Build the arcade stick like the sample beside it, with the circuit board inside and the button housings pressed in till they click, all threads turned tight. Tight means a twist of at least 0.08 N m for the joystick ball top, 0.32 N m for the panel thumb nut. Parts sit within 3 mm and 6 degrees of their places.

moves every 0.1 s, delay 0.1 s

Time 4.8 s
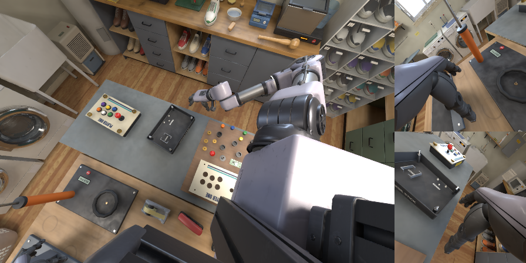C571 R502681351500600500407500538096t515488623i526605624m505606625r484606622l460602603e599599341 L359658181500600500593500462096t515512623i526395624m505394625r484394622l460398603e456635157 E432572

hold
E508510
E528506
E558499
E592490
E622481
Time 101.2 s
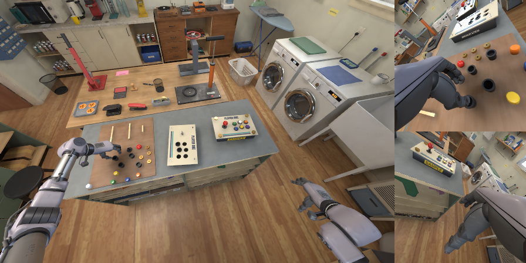C557 R610661267500600500521500598096t515488623i526605624m505606625r484606622l460602603e617600162 L365688330500600500424500435041t515481624i523425625m505425625r489460566l473462559e373618244 E511557

L489507499
hold
L500500500
hold
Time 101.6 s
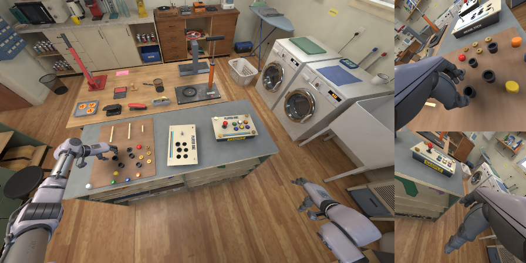C557 R610661267500600500521500598096t515488623i526605624m505606625r484606622l460602603e617600162 L360691330500600500426500433041t515481624i523425625m505425625r489460566l473462559e374617247 E511557

L500501500
L500508500
L501516500
L501518500
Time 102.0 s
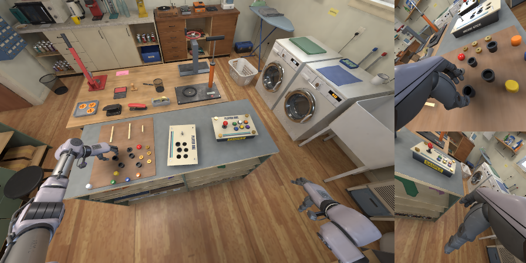C557 R610661267500600500521500598096t515488623i526605624m505606625r484606622l460602603e617601162 L361693330500600500426500433041t515481624i523425625m505425625r489460566l473462559e374617248 E511557

L500515500
L500510500
L501507500
L500504500
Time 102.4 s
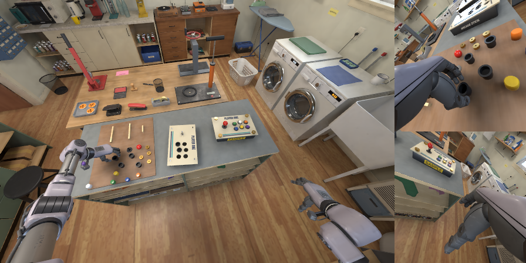C557 R610661267500600500521500598096t515488623i526605624m505606625r484606622l460602603e617601162 L361698330500600500426500433041t515481624i523425625m505425625r489460566l473462559e378619252 E511557

hold
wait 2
Lt500499500i500502500m500502500
L500500500500499500500t500495500i500505500m500505500
L500500500500498500500i500505500m500505500
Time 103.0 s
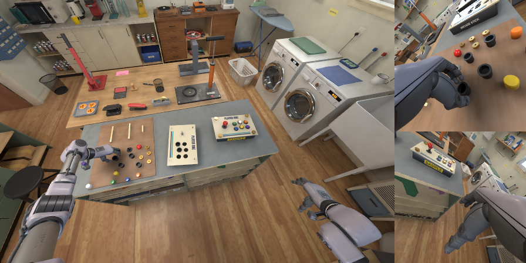C557 R610661267500600500521500598096t515488623i526605624m505606625r484606622l460602603e617601162 L361699330500600500426500433041t515481624i523425625m505426625r489460566l473462559e379619253 E511557

Lt500496500i499505500m500505500
L500500500500499500500t500496500i499505500m500505500
L500500500500498500500t500496500i499506500m500505500
Lt499500500i500501500m500501500
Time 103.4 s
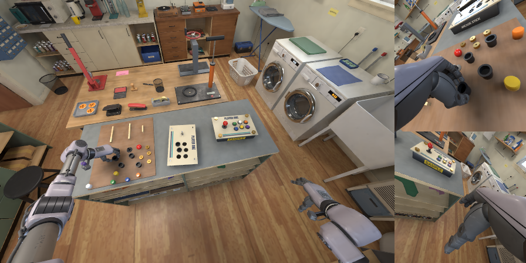C557 R610661267500600500521500598096t515488623i526605624m505606625r484606622l460602603e617600162 L361699330500600500427500432030t515477625i522432626m505432626r489460566l473462559e379619251 E511557

L500500500500498500500t500492498i500504498m500503498r500500499l500500499
L500500500t501483496i499507498m500506497r500500497l500500497
L500500500500499500500t502477493i499510497m500509496
L500500500500499500500t502479494m500509497r500500497
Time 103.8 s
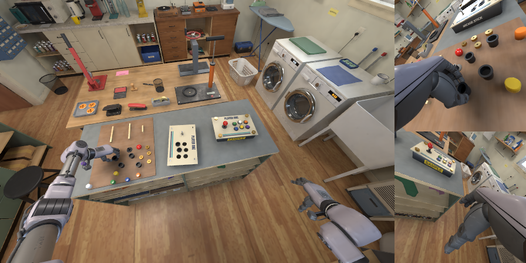C557 R610661267500600500521500598096t515488623i526605624m505606625r484606622l460602603e617600162 L361699330500600500429500430027t515475624i522433625m505433625r489460564l473462558e378619250 E511557

L500498500500498500500t502479494i499512497m500511497r500500497l500500498
L501488500l500500498
L505478500500500500500t502480494m500511496r500500497l500500498
L521476500500503500500r500499497l500499498
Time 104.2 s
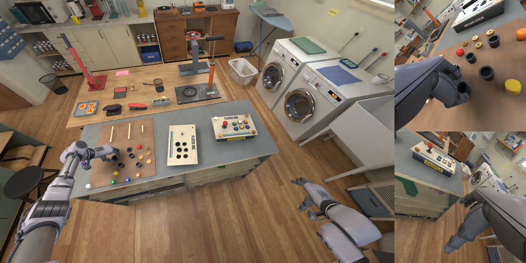C557 R610661267500600500521500598096t515488623i526605624m505606625r484606622l460602603e617600162 L361696330500600500430500428026t515474624i522433625m505433625r489460561l473462555e375619246 E511557

L539481500500504500500
L551487500500505500500r500499498l500499498
L554491500500506499500
L556494500500506499500i499511497r500499498l500499498
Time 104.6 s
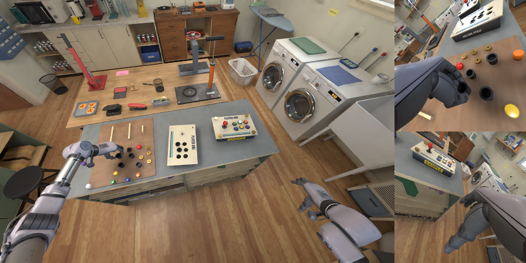C557 R610661267500600500521500598096t515488623i526605624m505606625r484606622l460602603e617600162 L377688330499600500426499433026t515474624i522433625m505434625r488459558l473461553e373621238 E511557

L555495500500506499500
L556495500500506500500
L555495500500505500500
L555496500500505499500
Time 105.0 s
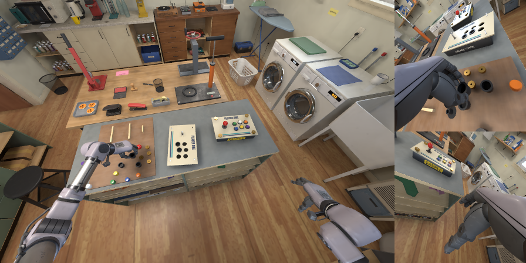C557 R610661267500600500521500598096t515488623i526605624m505606625r484606622l460602603e617601162 L398686329499600500421499439026t515474624i522433625m505434625r488458556l472460551e379628236 E511557

L554496500500506499500
L554495501500506499500
L555495501500506500500
L555496500500506500500
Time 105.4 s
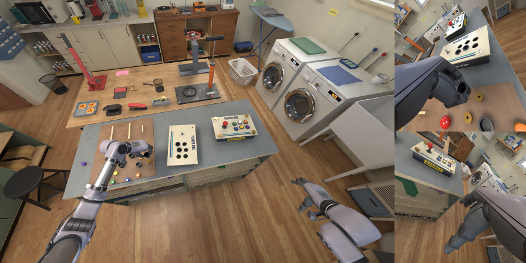C557 R610661267500600500521500598096t515488623i526605624m505606625r484606622l460602603e617601162 L424684329500600500416500446026t515474624i522433625m505434625r488458556l472460551e399640238 E511557

L554495500500506500500
L554495500500505500500
L554495500500505500500
L552496500499506500500
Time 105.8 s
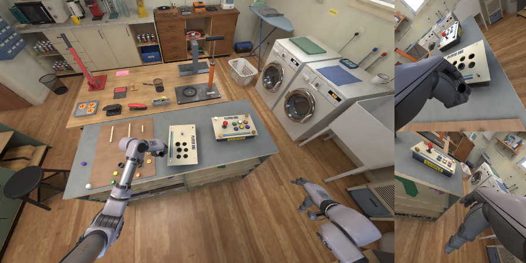C557 R610661267500600500521500598096t515488623i526605624m505606625r484606622l460602603e617601162 L444682329500600500412500452026t515474624i522433625m505434625r488458556l472460551e415645240 E511557

L547498500499505500500
L535503500500504500500
L524508499
L512507500
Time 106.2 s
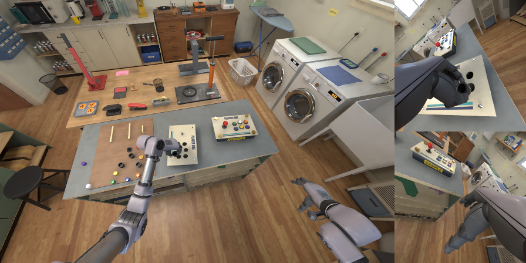C557 R610661267500600500521500598096t515488623i526605624m505606625r484606622l460602603e617601162 L463682328500600500409500459026t515474624i522433625m505434625r488458556l472460551e435646242 E511557

hold
hold
hold
hold
hold
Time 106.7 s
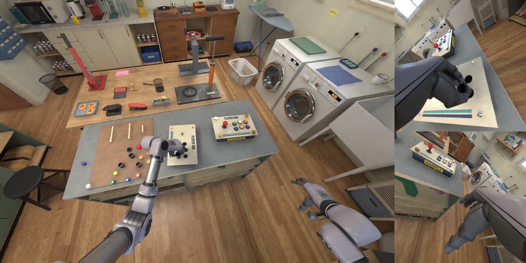C557 R610661267500600500521500598096t515488623i526605624m505606625r484606622l460602603e617601162 L467684328500600500409500459026t515474624i522433625m505434625r488458556l472460551e438646242 E511557

L500502500
L500505500t503479494r500499500l500499499
L500506499
L500506499
L500506500
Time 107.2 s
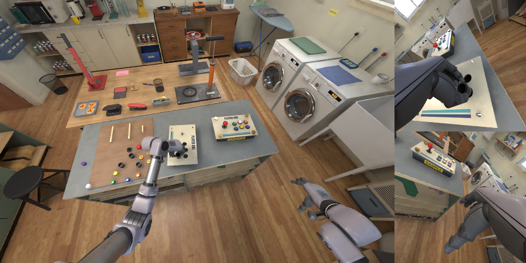C557 R610661267500600500521500598096t515488623i526605624m505606625r484606622l460602603e617600162 L466685328500600500409500459026t516475624i522433625m505434625r488457556l472460551e438646242 E511557

L500506501
L500505500
L500503500
L500502500
